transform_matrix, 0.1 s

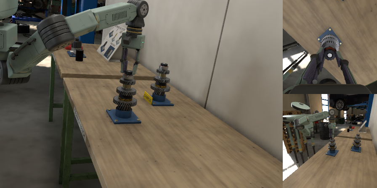R 689 -51 220, 0 0 -100, 86 -51 0, 34. Base. Camera 458 -1205 496, 24 92 -30, 97 -21 14
matrix: 0.509 0.861 -0.001 0.689 0.861 -0.509 0.000 -0.051 -0.001 -0.001 -1.000 0.220; gripper: 0.034
base: 0.000 0.000 0.000

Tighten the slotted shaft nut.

matrix: 0.510 0.860 -0.001 0.689 0.860 -0.510 0.000 -0.051 -0.001 0.000 -1.000 0.221; gripper: 0.022
